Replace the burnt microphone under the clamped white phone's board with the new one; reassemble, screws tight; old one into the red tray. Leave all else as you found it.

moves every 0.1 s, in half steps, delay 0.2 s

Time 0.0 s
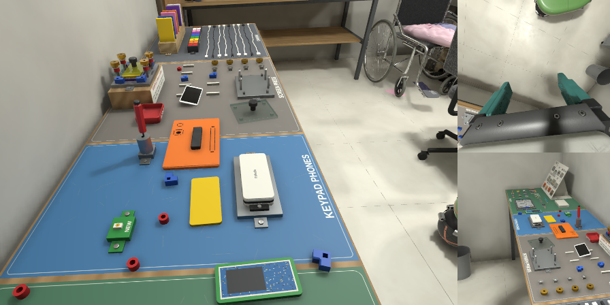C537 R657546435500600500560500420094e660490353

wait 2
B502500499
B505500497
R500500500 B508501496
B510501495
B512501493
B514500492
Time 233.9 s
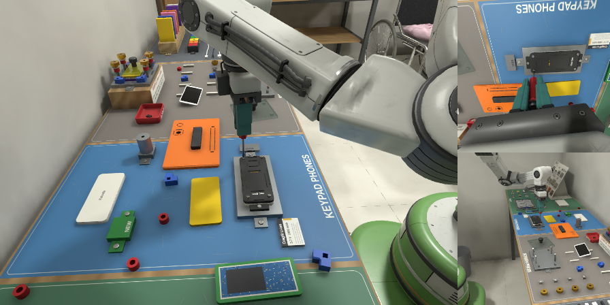C537 R504577370500600500538500408015e557541309

R500498500500382500500e513524527
R500500500498380499500e502506507
R500502500498394499500e498498499
R502506501500438500500e499494492
R502508501
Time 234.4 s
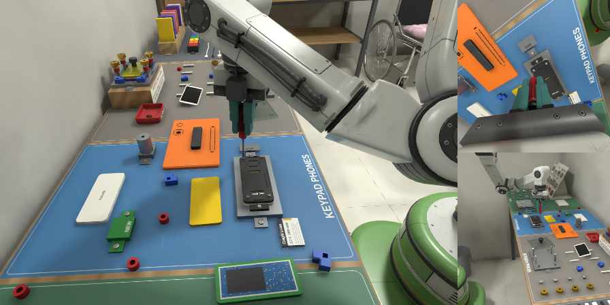C537 R504577369500600500599500489015e560547315

R500506500e499494492
R500502500500500500500e499494494
hold
hold
R500502500500548500500
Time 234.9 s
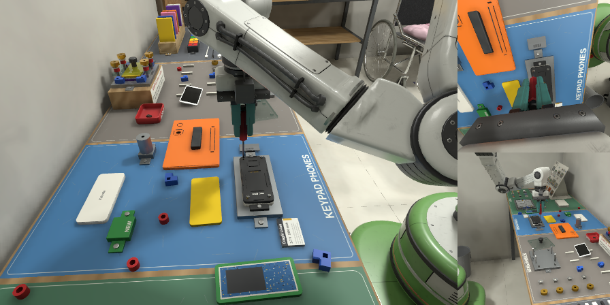C537 R505578370500600500600500507015e560546313

R500502500500596500500
R500502500500620500500e462432447
R500502500500622500500
R500502500500622500500
R500502500500622500500e459430465
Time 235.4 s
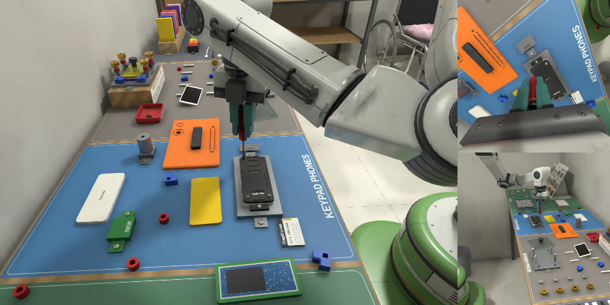C537 R505578370500600500584500445015e553534304

R499502502499624502500
R499502502499622502500
R499502502500622500500
R500502500500622500500e461434486
R502502501499622502500
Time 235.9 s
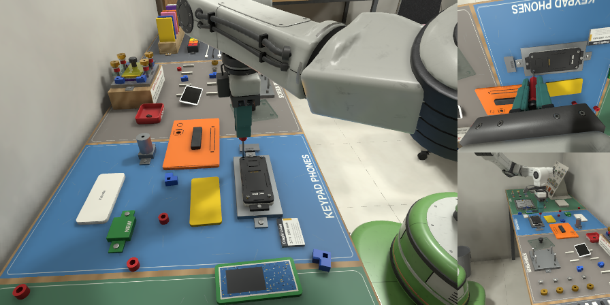C537 R504578370500600501490501400015e544517297

R502502501499620502500
R500502500500620500500
R500502500500620500500e464440501
R500502500499622502500
R502502501499620502500
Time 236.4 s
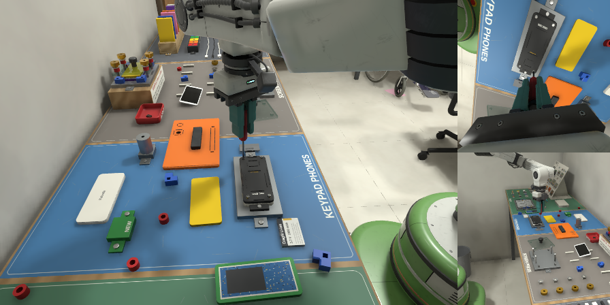C537 R504578370500600501407501463015e534501295

R500502500500616500500
R500502500500612500500e479462505
R500502500499610502500e489484505
R500502500499610502500e498498499
R500502500500610500500e501502498
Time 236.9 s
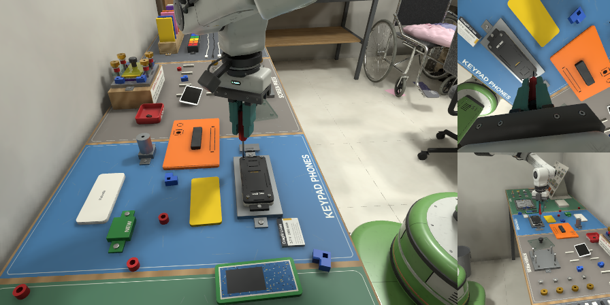C537 R505578370500600500421500562015e528490296

R500502500500610500500e498496499
R500498500500590500500e498494499
R500492500500548500500
R500490500500492500500e512514494
R500492500500434500500
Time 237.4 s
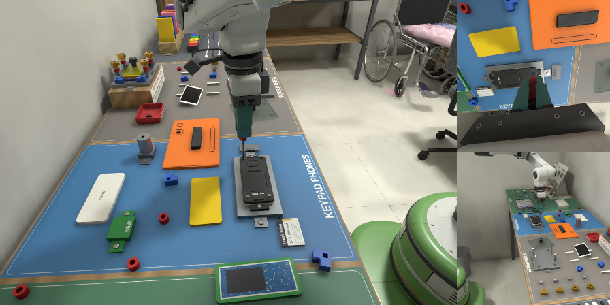C537 R505578370500600500498500600015e528489296

R502498501500396500500
R502500501499384502500
R500500500500382500500
R499500502500380500500
R499500502500382500500
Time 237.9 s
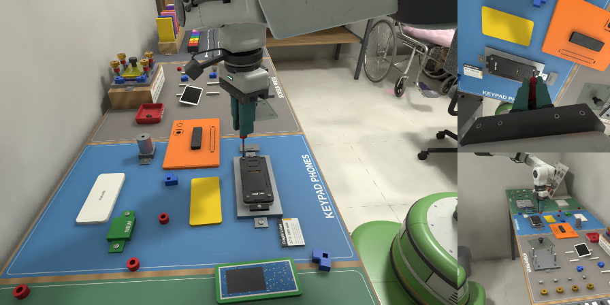C537 R505577370500600500433500574015e535501295

R500500500500386500500
R501500498500388500500e521536505
R500500500500386500500
R500500500498382499500
R500500500498380499500
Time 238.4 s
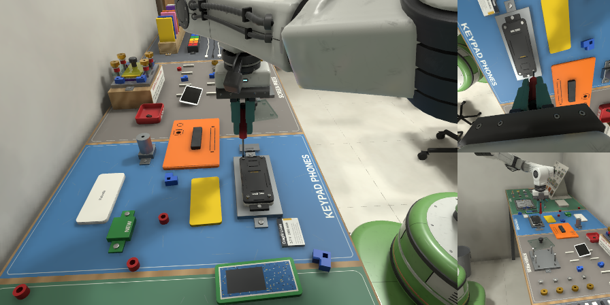C537 R505577370500600500402500479015e542514296

R500500500500380500500
R500500500499380502500
R500500500500380500500
R500500500500382500500e531560535
R500500500500382500500
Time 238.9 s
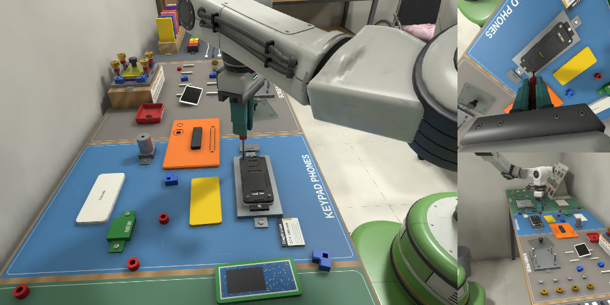C537 R504577370500600500472500404015e551531302

R500498500500380500500
R500498500500380500500
R500500500498380499500e526550546
R500500500498380499500e512524524
R501500498500382500500e504506505
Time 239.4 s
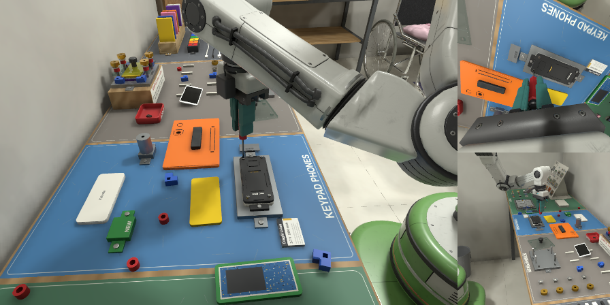C537 R504577370500600501572500430015e560547315

R500500500499396502500e502500497
R502506501500438500500e499492492
R502508501500478500500
R500506500e500494490
R500506500
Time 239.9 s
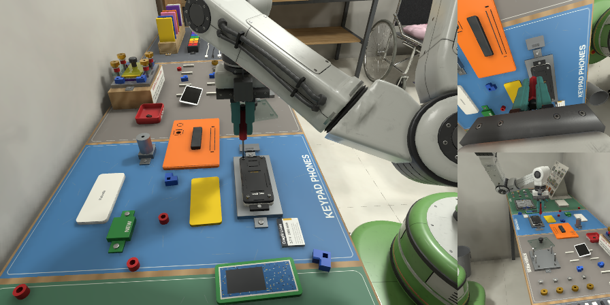C537 R505578370500600500600500504015e560547314

hold
hold
R500504500500546500500
R500502500500592500500
R500502500500612500500e463436448
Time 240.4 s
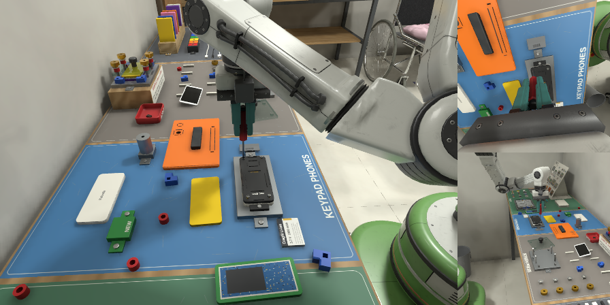C537 R505578370500600500600500502015e559544312

R500502500500614500500
R500502500500616500500
R500502500500616500500
R499502502497614500500e460432470
R499502502497614500500
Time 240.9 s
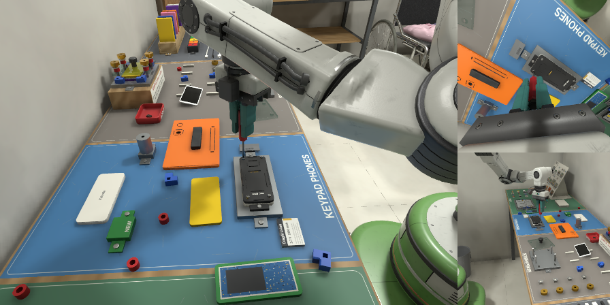C537 R504578370500600501556501417015e550529301

R500502500500616500500
R500502500500614500500
R502502501499614502500
R502502501500614500500e463438490
R500502500500614500500
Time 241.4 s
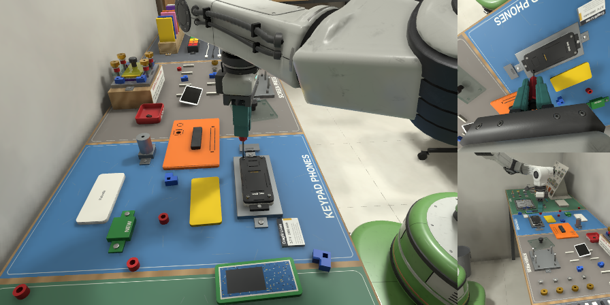C537 R504578370500600500459500409015e541512296

R500502500500614500500
R502502501499614502500
R502502501499614502500
R502502501499614502500
R500502500500614500500e470446508
